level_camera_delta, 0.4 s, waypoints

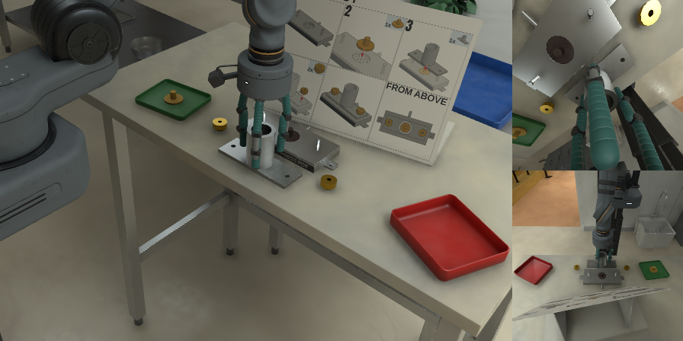R 37 684 963, -1 100 0, 76 0 -65, 71. Base. Camera 722, 3 61 79, 100 -4 0

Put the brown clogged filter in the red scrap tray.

R504438505500500500500 B500500500
